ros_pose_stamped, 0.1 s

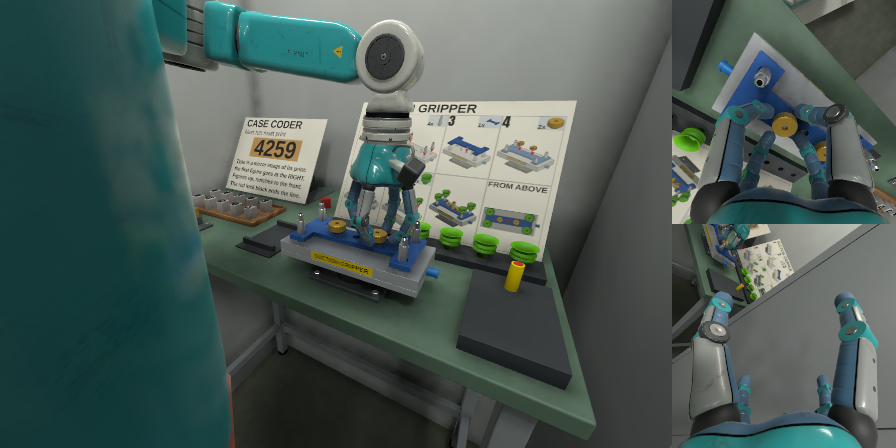R 420 -253 300, 39 91 -17, 91 -36 20, 126, tips 0 -73 123, 72 0 123, 0 72 123, -72 0 123. L 359 351 88, -1 0 -100, -92 -39 1, 35, tips 0 24 123, 23 0 123, 0 -24 123, -24 0 123. Base. Head 59 23. Camera 124 79 255, 47 79 -40, 86 -52 0
right_pose: {position: {x: 0.4196, y: -0.2525, z: 0.2999}, orientation: {x: -0.591, y: -0.483, z: -0.574, w: 0.297}}
right_gripper: {position: 0.1261}
right_thumb: {thumb_x: 0.0000, thumb_y: -0.0726, thumb_z: 0.1232}
right_index: {index_x: 0.0724, index_y: 0.0000, index_z: 0.1233}
right_middle: {middle_x: 0.0000, middle_y: 0.0724, middle_z: 0.1233}
right_ring: {ring_x: -0.0724, ring_y: 0.0000, ring_z: 0.1233}
left_pose: {position: {x: 0.3586, y: 0.3512, z: 0.0881}, orientation: {x: 0.833, y: -0.553, z: -0.005, w: 0.003}}
left_gripper: {position: 0.0347}
left_thumb: {thumb_x: 0.0000, thumb_y: 0.0244, thumb_z: 0.1226}
left_index: {index_x: 0.0235, index_y: 0.0000, index_z: 0.1232}
left_middle: {middle_x: 0.0000, middle_y: -0.0236, middle_z: 0.1231}
left_ring: {ring_x: -0.0239, ring_y: 0.0000, ring_z: 0.1228}
base: {forward: 0.0000, left: 0.0000, turn_left: 0.000}
head: {pan: 1.029, tilt: 0.409}

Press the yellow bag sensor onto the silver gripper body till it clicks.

right_pose: {position: {x: 0.4196, y: -0.2525, z: 0.3000}, orientation: {x: -0.591, y: -0.483, z: -0.574, w: 0.297}}
left_pose: {position: {x: 0.3587, y: 0.3512, z: 0.1078}, orientation: {x: 0.847, y: -0.531, z: -0.006, w: 0.003}}
left_gripper: {position: 0.0241}
left_thumb: {thumb_x: 0.0000, thumb_y: 0.0204, thumb_z: 0.1224}
left_index: {index_x: 0.0185, index_y: 0.0000, index_z: 0.1220}
left_middle: {middle_x: 0.0000, middle_y: -0.0181, middle_z: 0.1225}
left_ring: {ring_x: -0.0180, ring_y: 0.0000, ring_z: 0.1220}
